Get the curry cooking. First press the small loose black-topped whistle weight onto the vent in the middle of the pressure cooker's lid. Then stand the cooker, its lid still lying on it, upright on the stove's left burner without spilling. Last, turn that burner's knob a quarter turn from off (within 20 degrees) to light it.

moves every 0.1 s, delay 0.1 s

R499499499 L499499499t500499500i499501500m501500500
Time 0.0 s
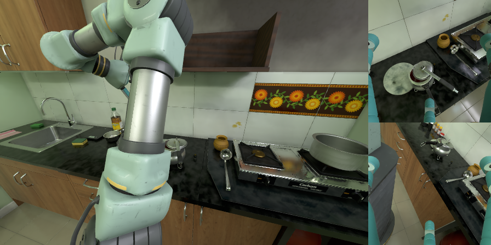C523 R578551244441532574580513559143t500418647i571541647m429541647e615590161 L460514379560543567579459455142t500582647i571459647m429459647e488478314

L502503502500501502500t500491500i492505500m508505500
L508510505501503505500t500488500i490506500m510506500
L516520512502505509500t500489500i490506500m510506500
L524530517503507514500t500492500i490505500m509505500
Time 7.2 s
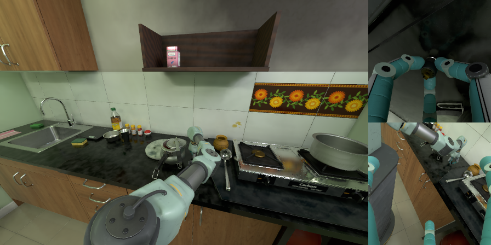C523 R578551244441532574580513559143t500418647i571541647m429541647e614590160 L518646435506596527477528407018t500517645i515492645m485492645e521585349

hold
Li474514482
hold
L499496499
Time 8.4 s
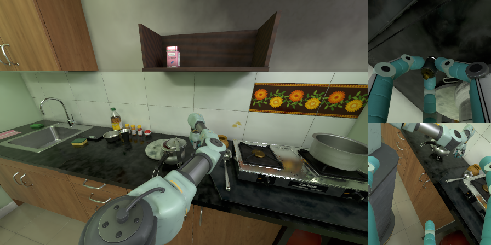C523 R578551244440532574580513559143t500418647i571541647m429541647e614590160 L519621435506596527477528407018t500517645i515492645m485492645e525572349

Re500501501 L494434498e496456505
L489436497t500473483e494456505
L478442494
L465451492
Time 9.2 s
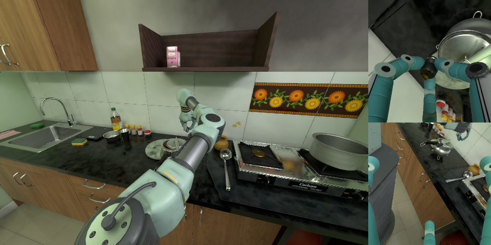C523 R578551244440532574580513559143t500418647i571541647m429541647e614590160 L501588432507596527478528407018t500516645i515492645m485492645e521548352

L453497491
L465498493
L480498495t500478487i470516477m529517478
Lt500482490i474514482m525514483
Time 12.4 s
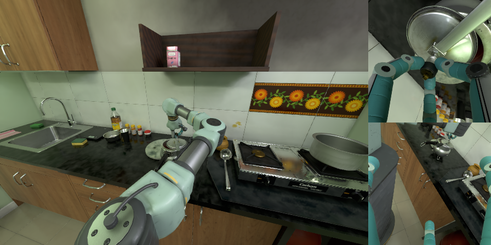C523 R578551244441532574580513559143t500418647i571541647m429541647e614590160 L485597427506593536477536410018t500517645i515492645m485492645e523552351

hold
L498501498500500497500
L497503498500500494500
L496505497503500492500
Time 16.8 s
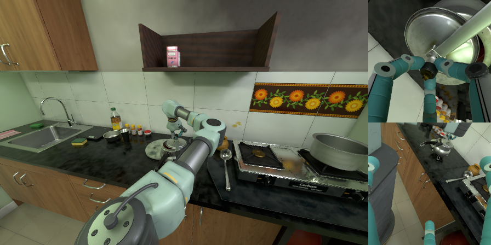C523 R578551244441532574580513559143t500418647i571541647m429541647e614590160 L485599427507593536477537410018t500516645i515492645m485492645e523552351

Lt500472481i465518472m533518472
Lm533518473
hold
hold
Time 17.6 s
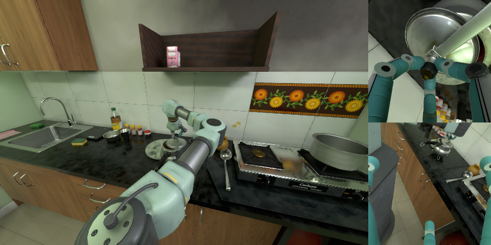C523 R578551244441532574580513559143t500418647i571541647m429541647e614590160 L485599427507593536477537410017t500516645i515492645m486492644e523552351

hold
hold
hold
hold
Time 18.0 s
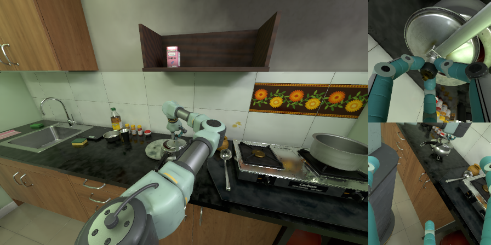C523 R578551244441532574580513559143t500418647i571541647m429541647e614590160 L485600427507593536477537410017t500516645i515492645m485492644e523553351

hold
L500499498
hold
L500499498
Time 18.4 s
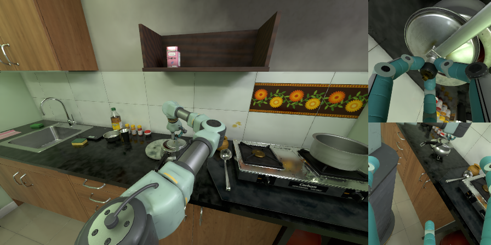C523 R578551244441532574580513559143t500418647i571541647m429541647e614590160 L485600427507593536477537410017t500516645i515492645m486492644e523553351

hold
hold
L500502498
L500506498
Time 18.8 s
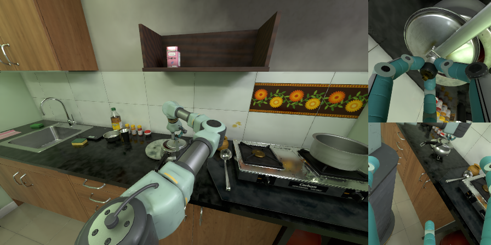C523 R578551244441532574580513559143t500418647i571541647m429541647e614590160 L485600427507593536477537410017t500516645i515492645m486492644e524553351

L499509498
L500510499
L500511499
L500512500t500475484i466520472
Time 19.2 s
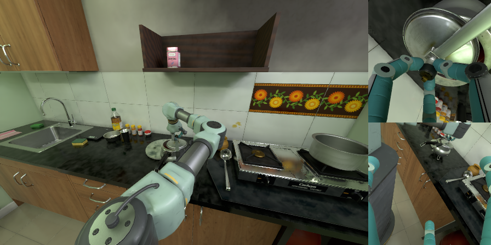C523 R578552244441532574580512559143t500418647i571541647m429541647e614590161 L485601428507592537477538410017t500514643i515490645m485491644e524555352

Lt500476485m534520472
hold
hold
L500505500
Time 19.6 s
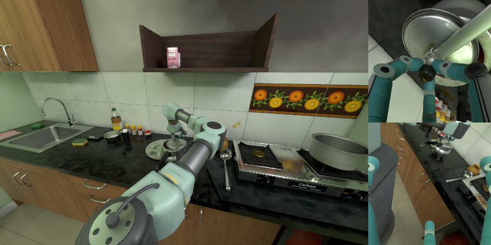C523 R578552244441532574580513559143t500418647i571541647m429541647e614590162 L485602428507592538477538411016t500513643i514489645m485491645e524555352

L500501500
L500497501
L499495500
hold
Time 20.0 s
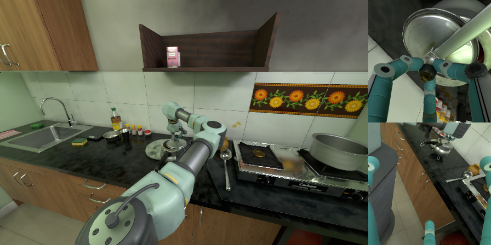C523 R578552244441532574580513559143t500418647i571541647m429541647e614590161 L485601427507593537477537410017t500514644i515490645m485492645e524555351

L499495499
L499496498
Lt500475483m534519473
hold
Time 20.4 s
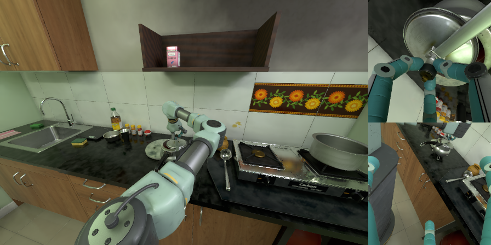C523 R578551244440532574580513559143t500418647i571541647m429541647e614590160 L485600427507593536477537410017t500514644i515490645m485492645e523554351

hold
hold
L499500499t500487493i481511489m519511489
Lt500500501i499500500m501500500
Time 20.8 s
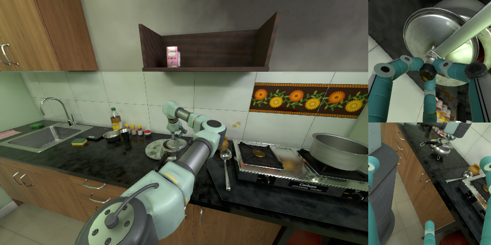C523 R578551244441532574580513559143t500418647i571541647m429541647e614590160 L485600427507593536477537410017t500514644i515490645m485492645e524554351

Lt500501500i501499500m499499500
Lt500502500i502499500m498499500
L500497499t500503499i502498500m498498500
Lt500509500i507496500m493496500
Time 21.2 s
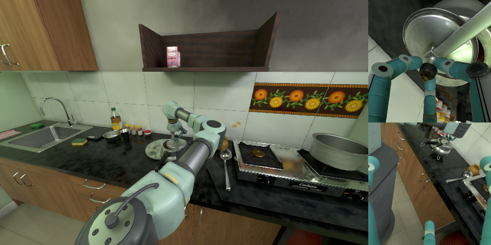C523 R578551244441532574580513559143t500418647i571541647m429541647e614590160 L485601427507593536477537410023t500517645i517489646m482491645e523554351

L500496499t500518501i513493501m487492501
L499495498m489493501
L499487498t500509501
L499478498
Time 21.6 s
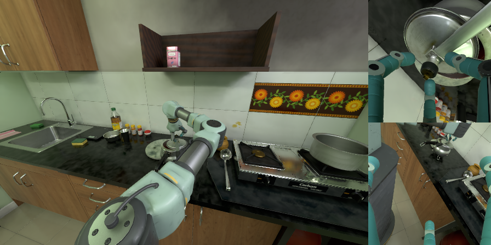C523 R578551244441532574580513559143t500418647i571541647m429541647e614590160 L485600427507593536477537410051t500534646i528483647m472484646e523554351

L497471496500499499500
L495469493500497498500i501500500m499499500
L492475489500492496500
L491483486501487493500t500501500
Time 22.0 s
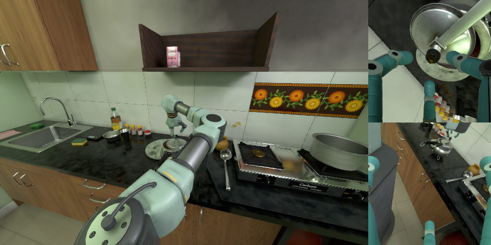C523 R578551244441532574580513559143t500418647i571541647m429541647e614590160 L484591426507593536479537409054t500535646i530482647m470482646e523548351

L489491484501483491500
L488495482501481489500
L487497480500480489500
L486498479500480489500
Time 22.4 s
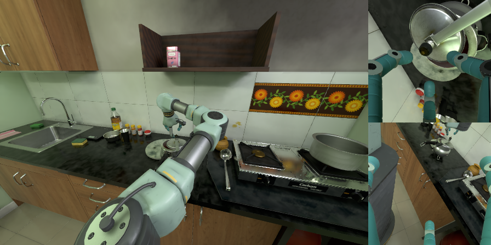C523 R578552244441532574580513559143t500418647i571541647m429541647e614590160 L481588421510592539502539408055t500536646i530482647m469482646e524545350

L486498479500480489500e503495497
L486498479500481489500
L486498480500481489500
L486499480501481489500
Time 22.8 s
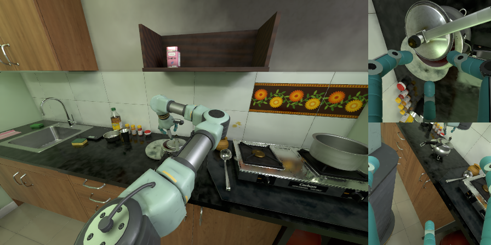C523 R578552244441532574580513559143t500418647i571541647m429541647e614590160 L476588414512590542528537412055t500536646i530482647m469482646e525543349

L486500481501480489500
L487502481500480489500
L489503482500480489500
L490505483500481489500
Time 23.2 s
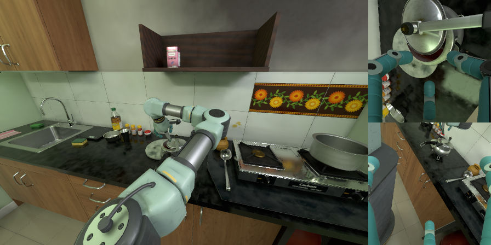C523 R578552244441532574580513559143t500418647i571541647m429541647e614590160 L472588408514588546553532421055t500536646i530482647m469482646e525542349

L490507484500481489500
L490510484500481489500
L491514484500482488500
L492518485500482487500
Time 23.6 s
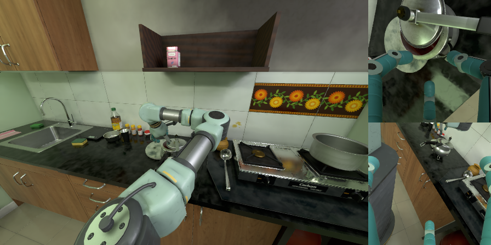C523 R578552244441532574580513559143t500418647i571541647m429541647e614590160 L469591403514586549573524436055t500536646i530482647m469482646e525544349

L494522487499482487500
L495524489499482487500
L497525490499482487500e500520502
L497524491499484488500e500519502
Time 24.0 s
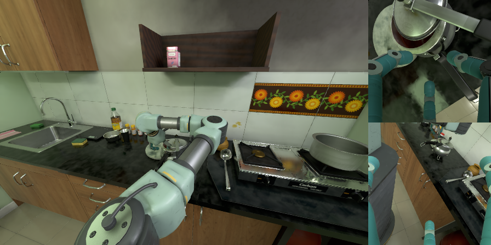C523 R578552244441532574580513559143t500418647i571541647m429541647e614590160 L467599399517584552588511454055t500536646i530482647m469482646e524549350

L498519493500487490500e503516500
L498513494500490493500
L498507496500494496500
hold
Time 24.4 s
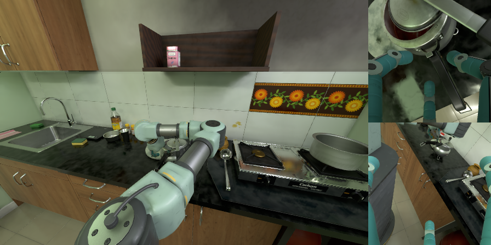C523 R578551244441532574580513559143t500418647i571541647m429541647e614589161 L467605397518582555595501468055t500536646i530482647m469482646e524554351

hold
L499499499
hold
hold
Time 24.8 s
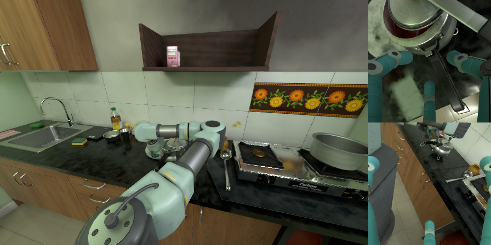C523 R578551244441532574580513559143t500418647i571541647m429541647e615589161 L467606397518582555595500469055t500536646i530482647m469482646e524554351

hold
hold
hold
L499499500
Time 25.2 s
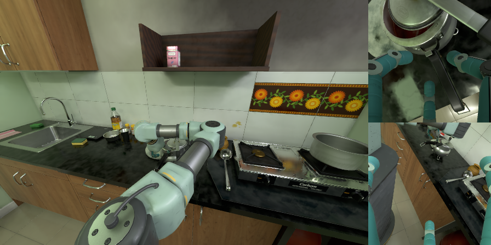C523 R578551244441532574580513559143t500418647i571541647m429541647e615589161 L467606397518582555595500469055t500536646i530482647m469482646e524554351

hold
hold
hold
L499508499503500499500
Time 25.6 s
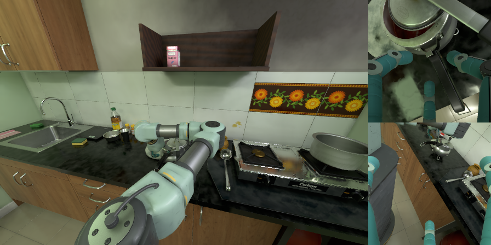C523 R578551244441532574580513559143t500418647i571541647m429541647e615589161 L467606397518582555595500469055t500536646i530482647m469482646e524555351

L499518499506500498500
L499527499509500497500
L499530500511500496500
L499528500511500496500
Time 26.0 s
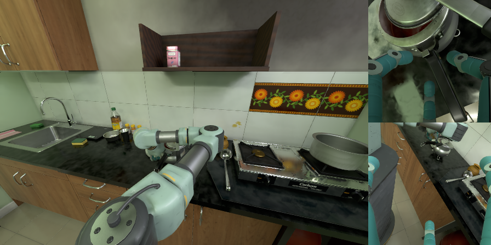C523 R578551244441532574580513559143t500418647i571541647m429541647e615589161 L467612398520577560595500469055t500536646i530482647m469482646e523559352

L500525500511500496500
L501521500510500497500
L501520500510500497500
L501516502509500497500
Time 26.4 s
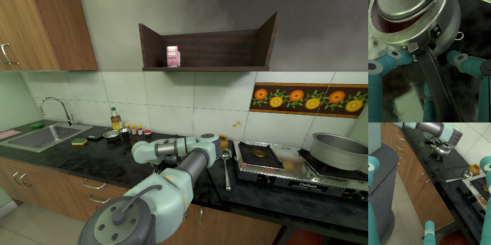C523 R578551244441532574580513559143t500418647i571541647m429541647e615589161 L467621398523568570595500469055t500536646i530482647m469482646e522568352

L501513503507500497500
L501507502505500498500
L500503500
L499500499501500500500
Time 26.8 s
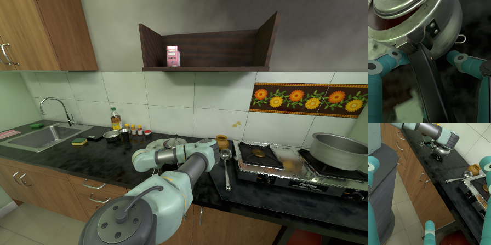C523 R578551244441532574580513559143t500418647i571541647m429541647e615589161 L468625400525562575595500469055t500536646i530482647m469482646e521575352

hold
hold
Lt500490500i491505500m509506500
Lt500487503i491505502m509505502
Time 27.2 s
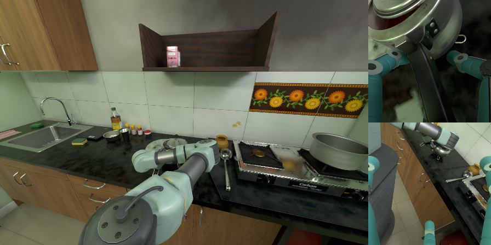C523 R578551244441532574580513559143t500418647i571541647m429541647e615589161 L468626400525562575595500469055t500536646i530482647m470482646e521575352

Lt500476495i482511493m518511493
Lt500475491i482512492m518511492
Lt500473487i483513491m518510491
Lt500477489i486514490m516509489
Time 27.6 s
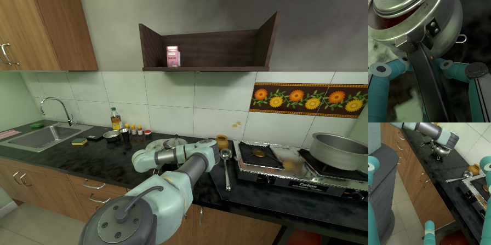C523 R578551244441532574580513559143t500418647i571541647m429541647e615589161 L468626400524562575595500469014t500513643i515488644m488494641e521575352

Lt500478489i488518489m516509488
Lt500479488m515509487
Lt500478486m514510486
Lm512511487
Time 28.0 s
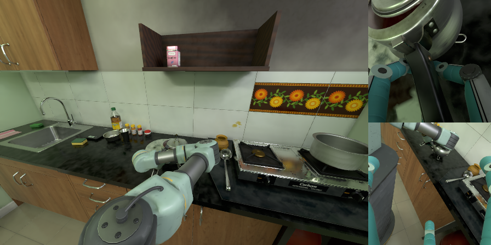C523 R578551244440532574580513559143t500418647i571541647m429541647e615589161 L468626399524562575595500469004t500507643i512487643m498496637e521575351

Lm510511488
hold
hold
hold
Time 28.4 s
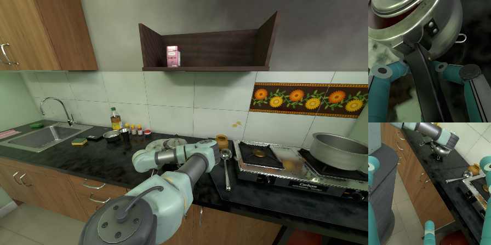C523 R578551244441532574580513559143t500418647i571541647m429541647e615589161 L468626399524562575595500469004t500507643i512487643m498495637e521575351

hold
L499495498
hold
hold
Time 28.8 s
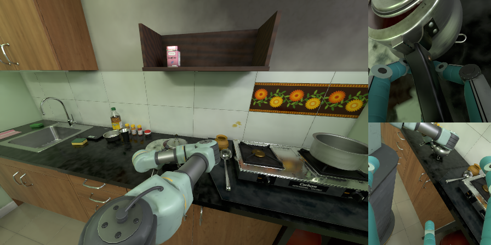C523 R578551244441532574580513559143t500418647i571541647m429541647e615589160 L468626399524562574595500469004t500507643i512487643m498495637e521575351

hold
hold
L499492498502500499500
L499488497503500499500
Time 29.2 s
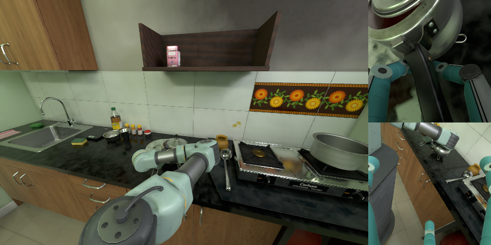C523 R578551244441532574580513559143t500418647i571541647m429541647e615589160 L468626399524562574595500469004t500507643i512487643m498495637e521575351

L499484497504500498500
L500483497
L500482498505500497500
L500482498506500497500
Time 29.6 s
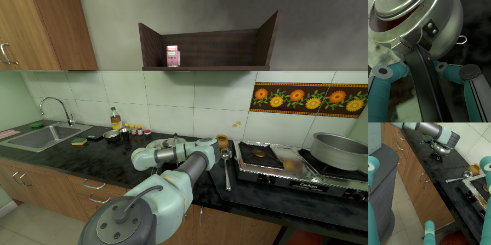C523 R578551244441532574580513559143t500418647i571541647m429541647e615589160 L468623399524562575595500469004t500507643i510486643m498496637e521573351

L499483497
hold
L499492497505500498500
hold
